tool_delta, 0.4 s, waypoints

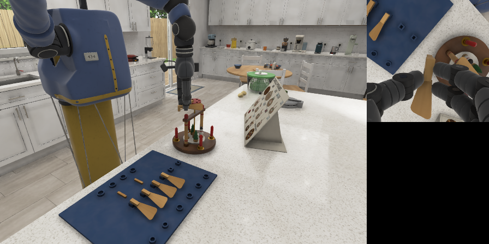R 9 267 757, 2 100 5, -9 -4 100, 10, tips 0 -17 176, 15 16 178, -15 16 178. Base. Camera 530, 0 42 91, 100 0 0

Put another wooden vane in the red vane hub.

R463580469496500447490t500504499i500497499m500496499
